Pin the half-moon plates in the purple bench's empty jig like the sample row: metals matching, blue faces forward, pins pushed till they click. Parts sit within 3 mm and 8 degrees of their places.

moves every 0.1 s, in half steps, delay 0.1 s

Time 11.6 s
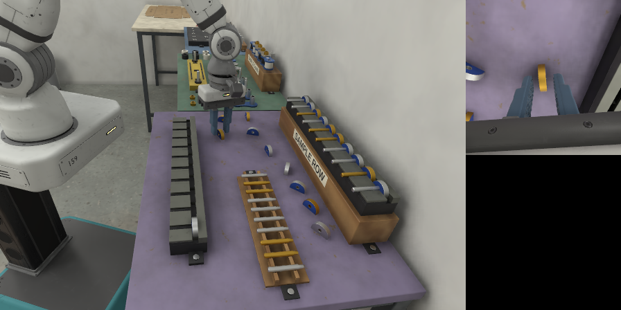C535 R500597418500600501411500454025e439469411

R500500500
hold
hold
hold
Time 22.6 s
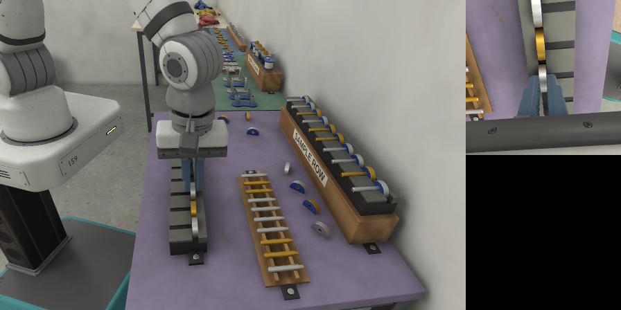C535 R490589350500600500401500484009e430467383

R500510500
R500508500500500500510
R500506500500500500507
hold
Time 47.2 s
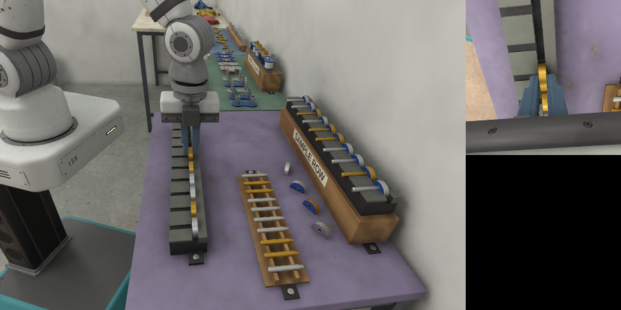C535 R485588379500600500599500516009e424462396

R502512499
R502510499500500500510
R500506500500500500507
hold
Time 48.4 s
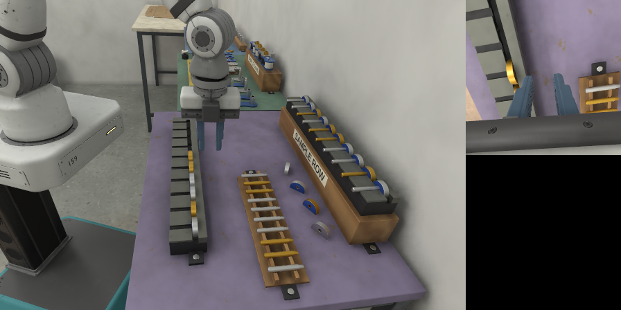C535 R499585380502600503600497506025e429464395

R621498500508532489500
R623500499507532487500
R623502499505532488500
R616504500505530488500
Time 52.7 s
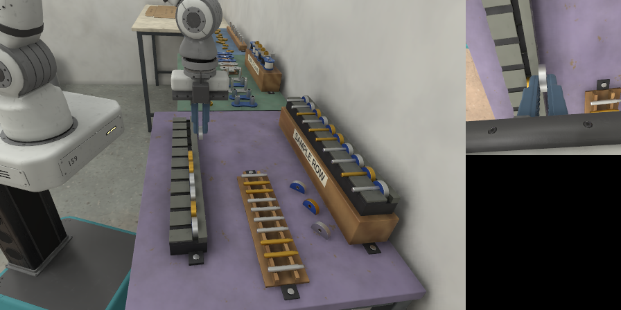C535 R488581389501600500599499514009e420460401

R489526501
hold
hold
hold
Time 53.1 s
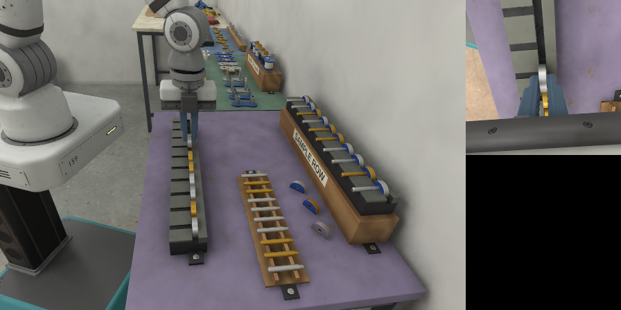C535 R483586390500600500599500516009e420460400

hold
R500508500
R499514498
R502512499
R504506500
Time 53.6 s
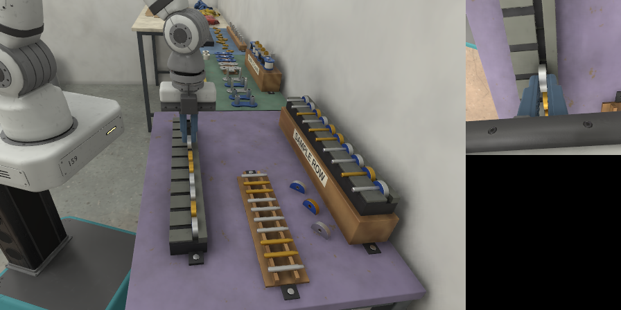C535 R483588389500600500599500516009e422460400

hold
R503504501
R502506499
R502506499
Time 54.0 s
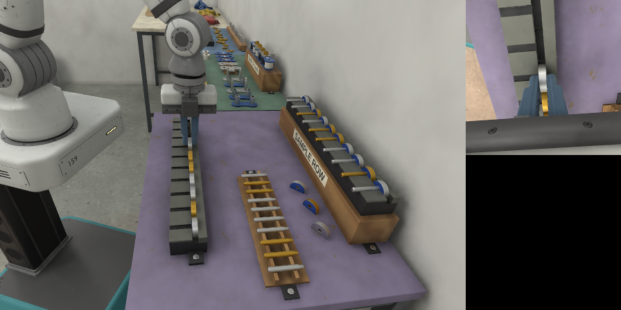C535 R484589389500600500599500516009e423461400

hold
R501502502
hold
hold
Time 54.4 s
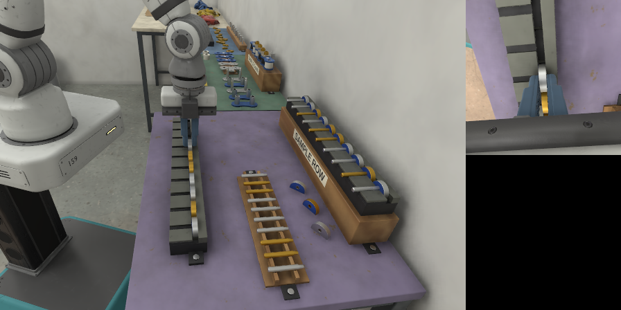C535 R484590389500600500599500516009e423461400

hold
R500504500
R500510500500500500510
R500510500500500500507
R500504500
hold
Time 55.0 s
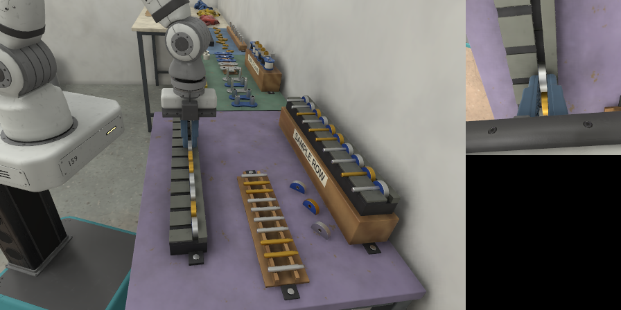C535 R483591389500600500599500516011e424461400

R502500499501500502507
R504482496
R515464490500500500500
R546466470497504495500
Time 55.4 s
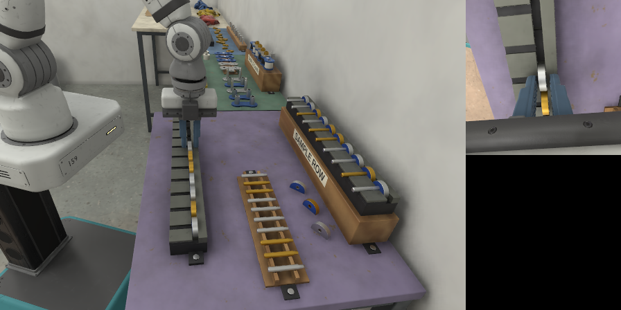C535 R484590389500600500599500516016e424461400

R578484450493508490500
R599498434491512487500
R601500433490512485500
R599498434490512485500
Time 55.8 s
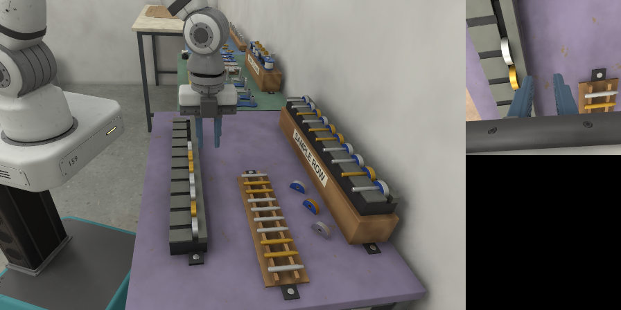C535 R498585381505600497599495511024e428463397

R601500433488514486500
R602500431488514486500
R600500432488514486500
R600500432488514486500
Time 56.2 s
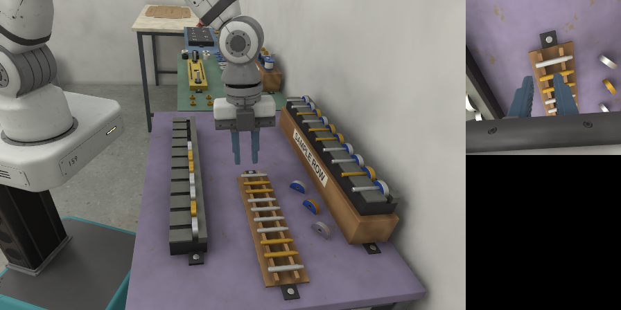C535 R518585367514598489599486503024e439469392

R601500433487514487500
R601500433487514487500
R594502437487514488500
R573512450491510491500
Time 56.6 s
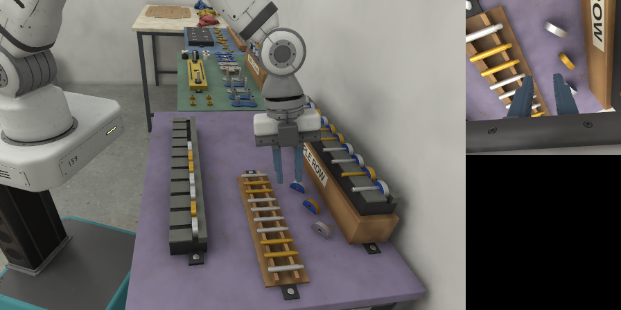C535 R538585354521596479597478495024e451478388

R548518467495506494500
R523514484
hold
R500498500499500498500
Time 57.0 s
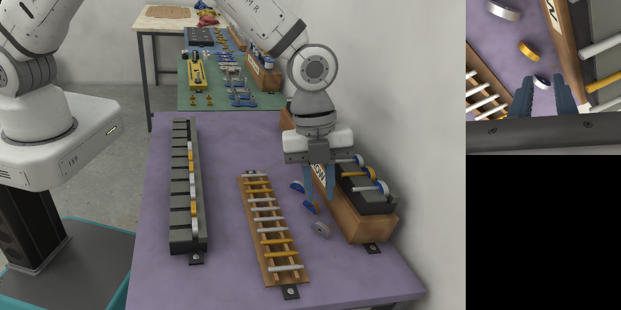C535 R549588347524594474596473491024e458486385

hold
hold
R500506509500474504500
R499512516500446509500
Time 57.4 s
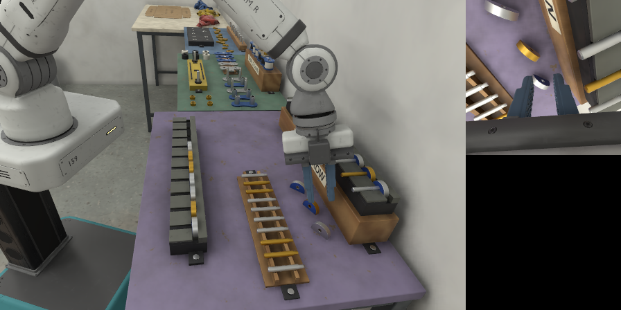C535 R549588347524594474596473491024e458486385

R498516519499430512500
R497518517497428513500
R498520514496428513500
R497522513495434512500
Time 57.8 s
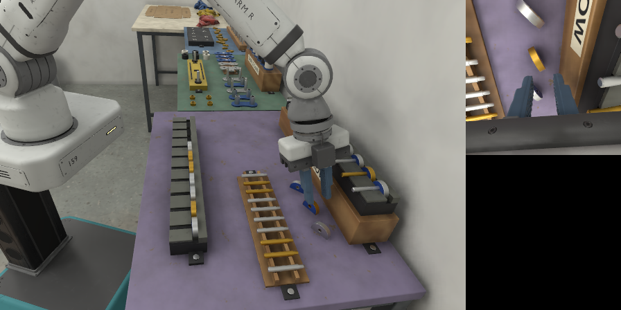C535 R549591350526595484593480531024e458486383

R498526510497458508500
R498528505499484503476
R501520502
R500506500500500500500
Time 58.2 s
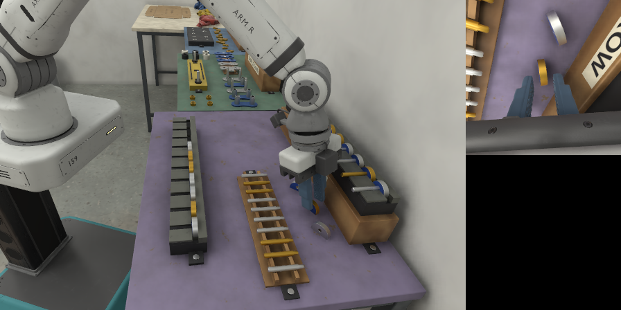C535 R549596352525596489580486559024e460489382

hold
hold
hold
hold
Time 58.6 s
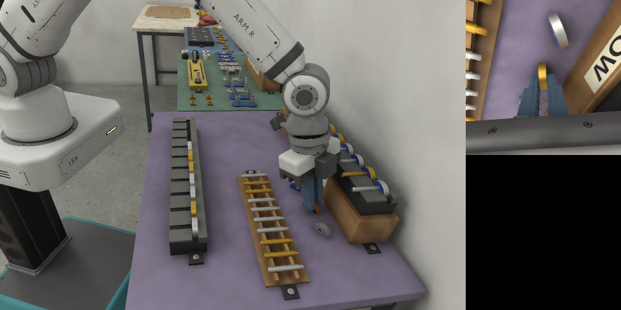C535 R549597352525596489580486559009e460489382

hold
R500478500
R498454501
R488424508498506501500
R475414517499512503500
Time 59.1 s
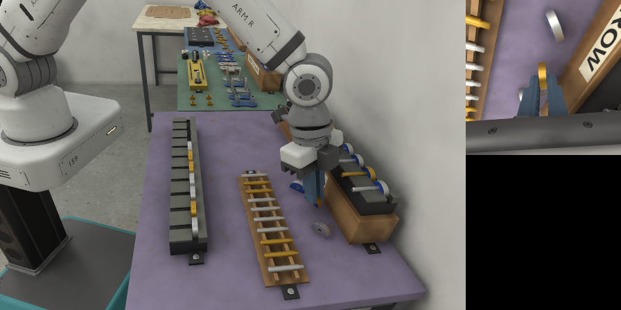C535 R548591352525596489580486559009e459487383

R451430536497516504500
R428458552498516505500
R414484561496516506500
R412494565496518506500
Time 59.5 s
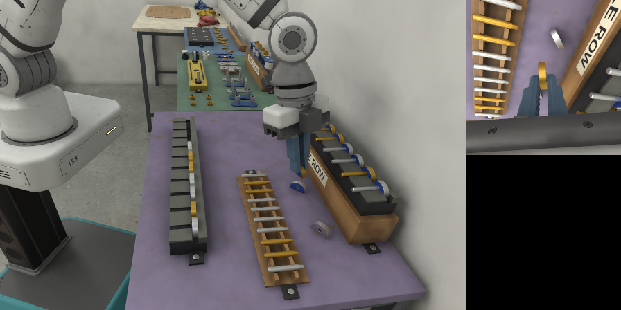C535 R537579360521597485586489550009e449477388

R410500566498518505500
R408498567498518505500
R408498567498518505500
R410500566498518505500
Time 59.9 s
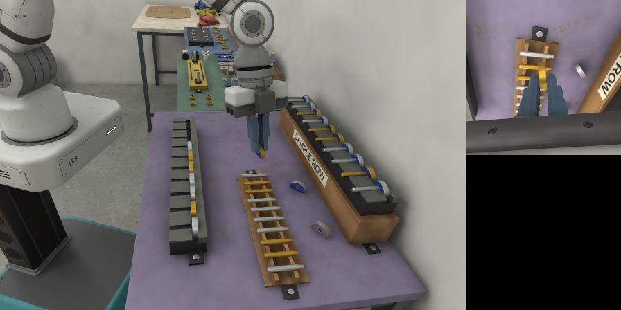C535 R519579373516597481592493539009e438468396

R410500566499518507500
R410498566499518507500
R410498566499518507500
R410500566498516505500
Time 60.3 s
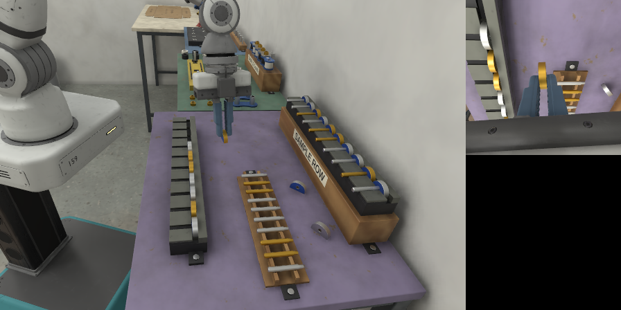C535 R501579386510597478596496527009e426462403

R413510564500516504500
R421520560500514504500
R445532541
R471536522
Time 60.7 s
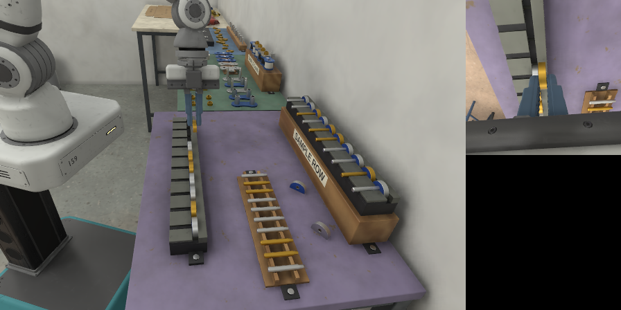C535 R484582398505597476599499517009e416459407

R490526507501502502500
hold
hold
hold
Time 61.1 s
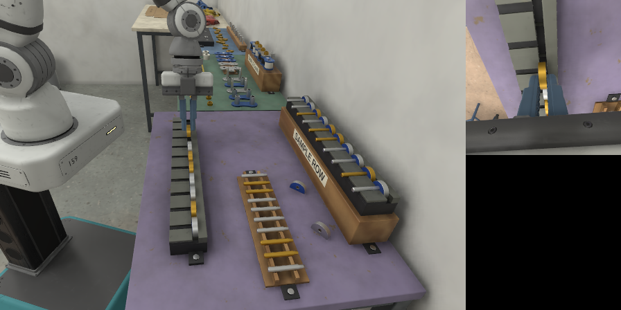C535 R482586400504597477599500516009e418459408

hold
R501508497
R501514497
R504514498
R504506500
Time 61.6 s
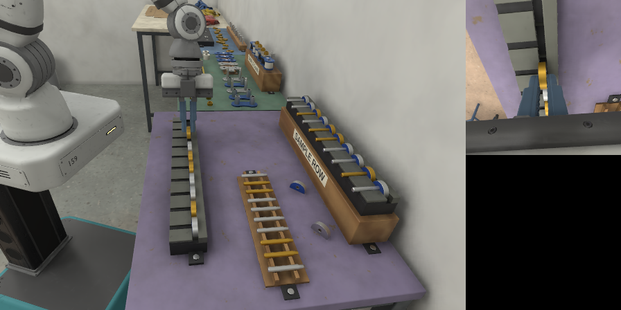C535 R482587399504597477599500516009e420460408

R504502498
R502504499
R502506499
R503506501
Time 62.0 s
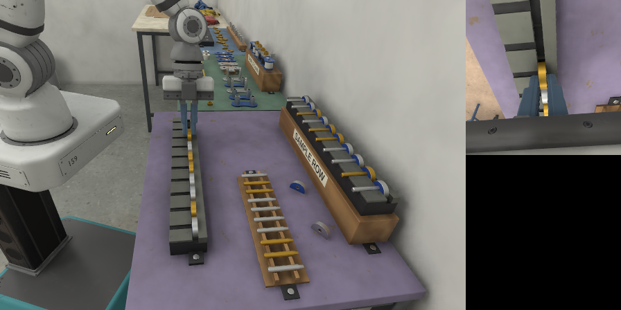C535 R482588399503597477599500516009e421460408

hold
hold
hold
R500506500
R500510500502500499510
